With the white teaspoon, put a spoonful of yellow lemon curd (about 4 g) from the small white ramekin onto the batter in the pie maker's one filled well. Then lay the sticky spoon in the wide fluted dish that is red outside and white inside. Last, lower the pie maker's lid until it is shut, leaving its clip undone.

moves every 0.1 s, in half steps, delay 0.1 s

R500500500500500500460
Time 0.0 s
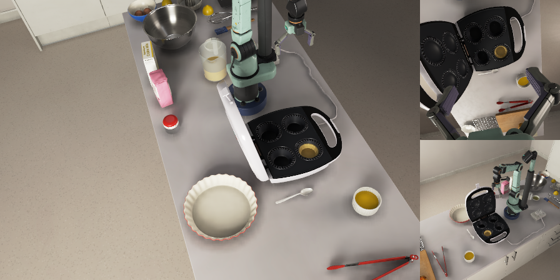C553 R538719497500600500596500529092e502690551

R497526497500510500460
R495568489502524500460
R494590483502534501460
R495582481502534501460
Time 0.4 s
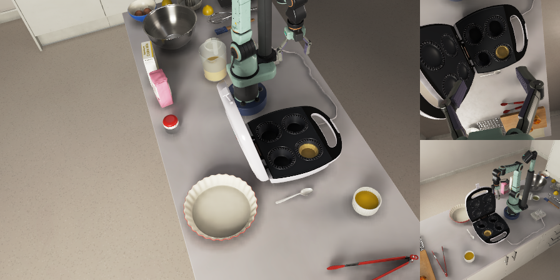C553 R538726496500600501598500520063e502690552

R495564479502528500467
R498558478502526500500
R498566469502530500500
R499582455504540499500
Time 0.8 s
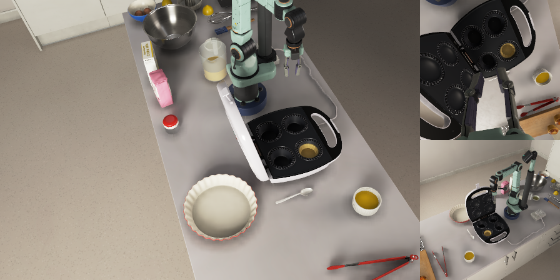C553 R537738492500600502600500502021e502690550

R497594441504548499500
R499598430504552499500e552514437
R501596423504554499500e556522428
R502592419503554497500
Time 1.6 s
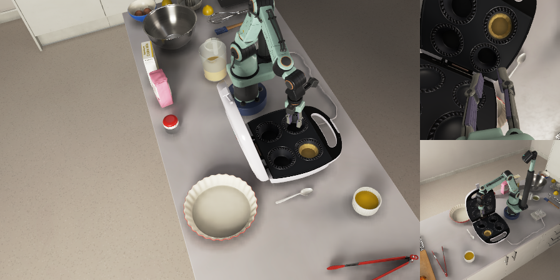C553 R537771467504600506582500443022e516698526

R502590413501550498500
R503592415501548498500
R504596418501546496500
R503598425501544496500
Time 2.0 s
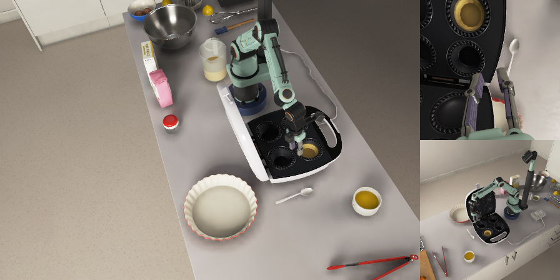C553 R538788451507600506561501421022e518709509

R503602431499542496500
R503608439500538498500
R502614450500530498500
R501618465500524498500
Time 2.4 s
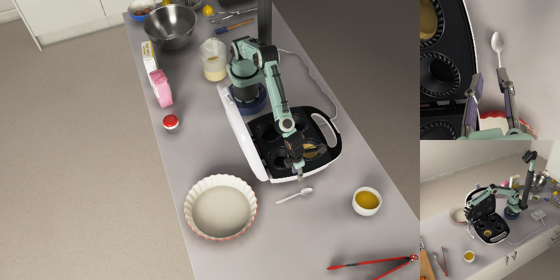C553 R538807440510599505539501408022e518723496

R500596477498516499500
R499556490
R501520496
hold
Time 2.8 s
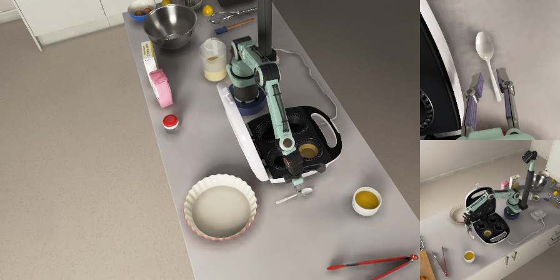C553 R538822436511599503531500405022e518736489

hold
hold
R500524500500502500500
R499546502500504500500
R499552502
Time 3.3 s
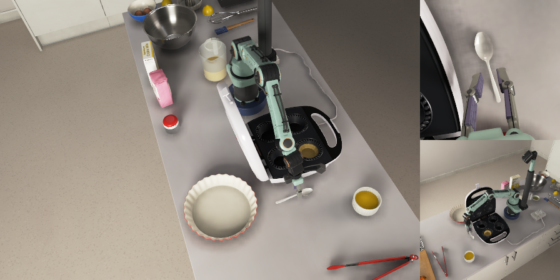C553 R538823436511599503530499405022e518736489

R500538502
R500522500
hold
R500502500
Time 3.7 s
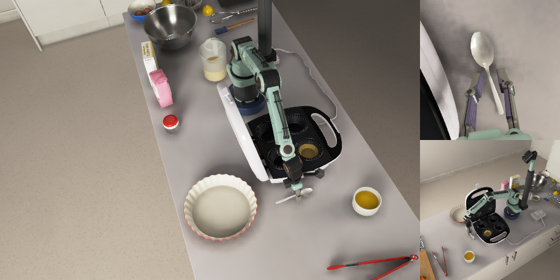C553 R538831436511599503529500404022e519741487

hold
R500498500500500500478
hold
R500500500
hold
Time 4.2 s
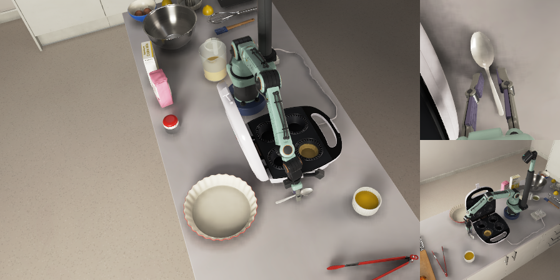C553 R538831436512599503529500404016e519741487

hold
hold
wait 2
R500488500
R507474502
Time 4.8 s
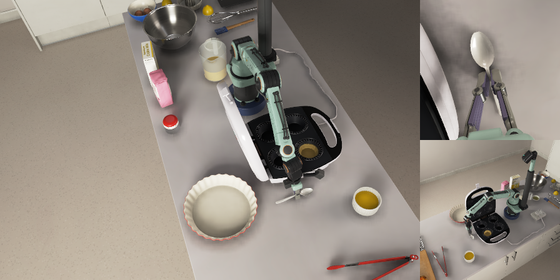C553 R538831436511599503529500404004e519741487

R537452507500496500500
R574438514502492500500
R602436521500488500500
R615444528500488500500
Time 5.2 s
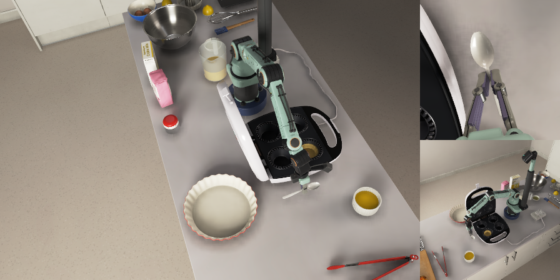C553 R546822438511599504532500405004e521737489

R622460535500488500500
R623476539500490500500
R625496544500490500500
R623514547500492500500
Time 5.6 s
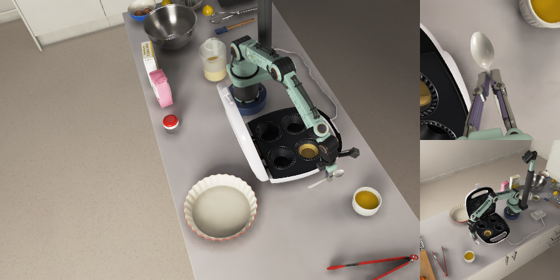C553 R568815444511599504539500408004e530735494

R618532550
R614546551500496500500
R607560553
R595566550
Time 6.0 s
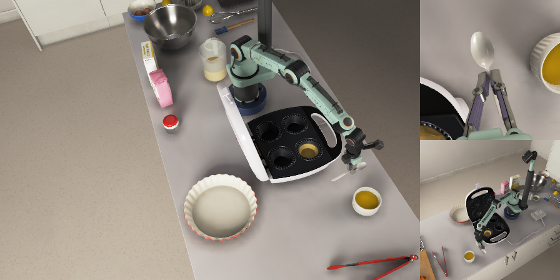C553 R589821453510599505542500409004e542744497

R564556533
R531536515500500498500
R507516504
R500506500500500500516
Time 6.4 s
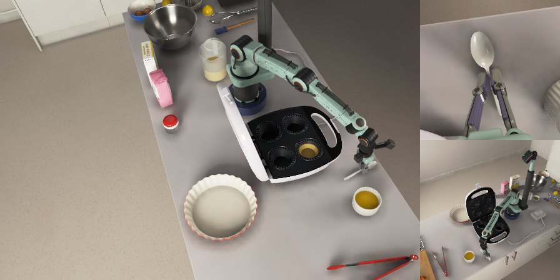C553 R600830459511599505542500409004e549756501

R500500500500500500500
R500500500
hold
hold
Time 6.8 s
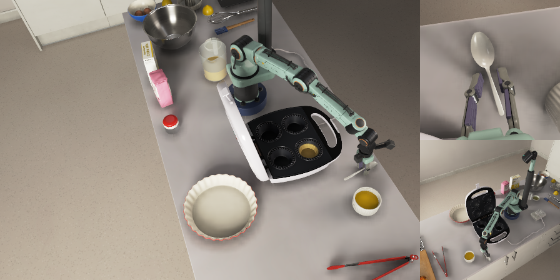C553 R600831459511599505542500409022e549756501

hold
R491494498511500479500
R483490496522500457500
R478490493530500439500e407478437
R480492493531502434500
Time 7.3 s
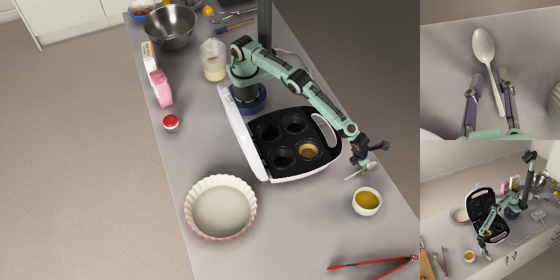C553 R598830458526596513542501409022e544753497

R481490490532502432500
R483488490534502431500
R484488487534500431500
R485492489531500434500
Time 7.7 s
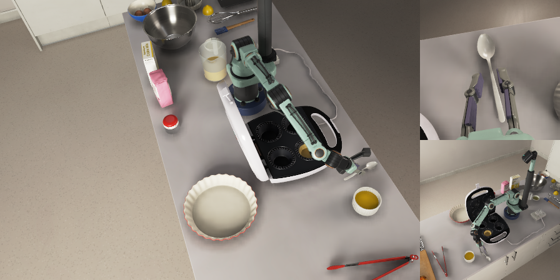C553 R595828457562573530542501409022e527758486

R487496491519500454500
hold
R498500499502500493500
hold
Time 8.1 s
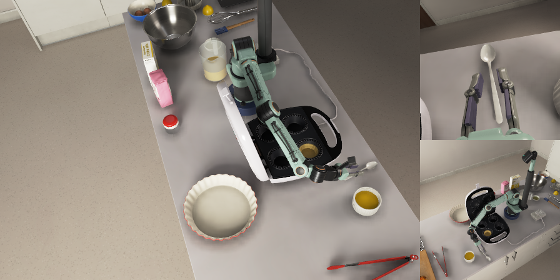C553 R593827455578551537542501409022e517774484

hold
R500512500
R498524500
R498528500
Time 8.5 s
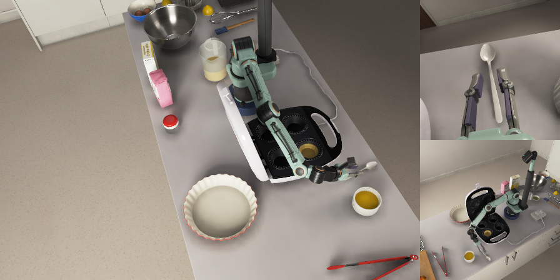C553 R593828455578551537542501409022e517775484

R500524500
R500514500
hold
hold
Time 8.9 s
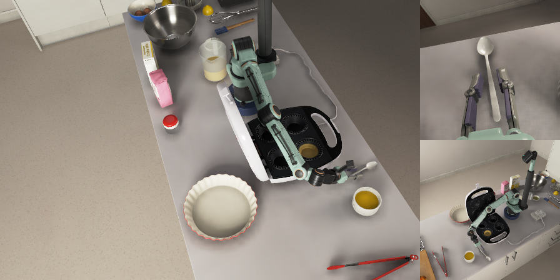C553 R593832455578551537542501409022e518780485

R500502500500500502478
hold
hold
hold
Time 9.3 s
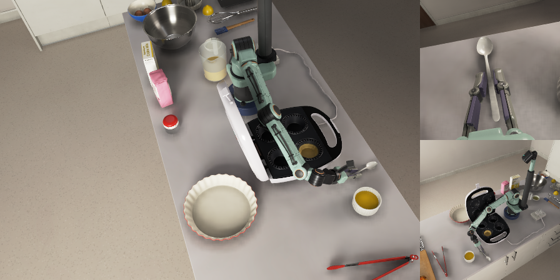C553 R593832455578551537542501409006e518780485

hold
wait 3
R500480502
R500458502499502502500
R500432494492512510500
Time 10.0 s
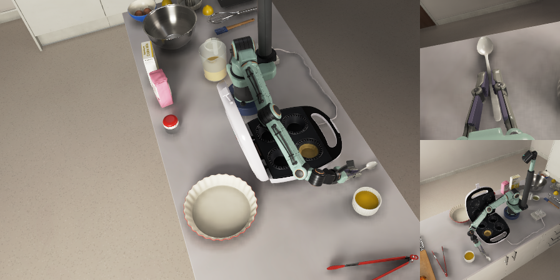C553 R593831455578551537542501409006e518779485

R495424487488526524500
R487436481484540535500
R480456478484550541500
R477470475486556543500e529366542
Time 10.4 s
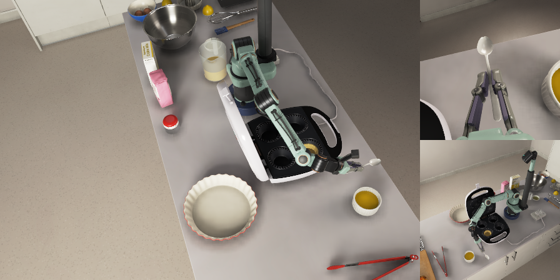C553 R592819453575562523530500404006e516754483

R477472473490562540500
R476466469495564536500
R477460467500568531500
R480454462505570526500
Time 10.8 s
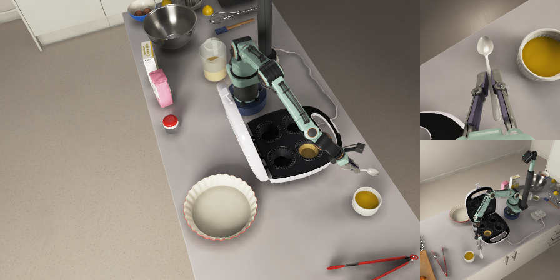C553 R588814449560580493493496400006e521733491

R482450455505572521500
R486452446504572516500
R491458440503568512500
R495474456500546506500
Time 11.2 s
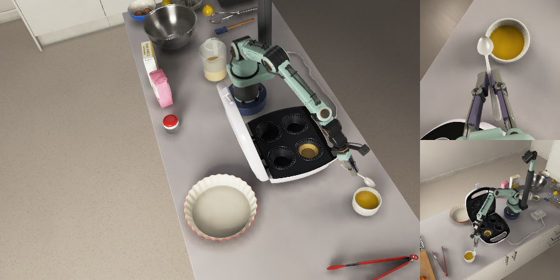C553 R585805441540588473452495412006e525726497

R498488478
R500498494500506500500
hold
hold
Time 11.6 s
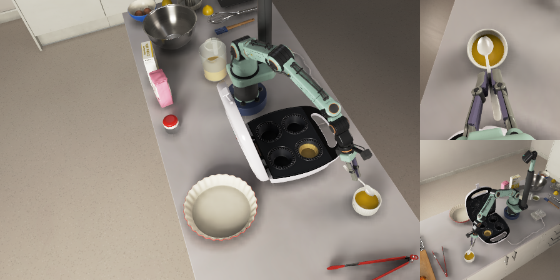C553 R584802435531589466435494424006e528727498

R495510505511500512500
R492520508521502524500
R497532503528502530500
R505540497526500528500
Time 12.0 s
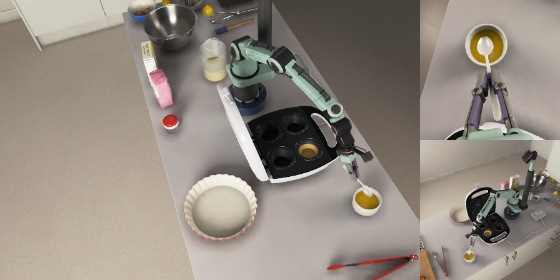C553 R583803435526592471435494424006e531730497

R507548496518500520500
R507550496506500509500
R505542495497500497500
R507530494488500486500
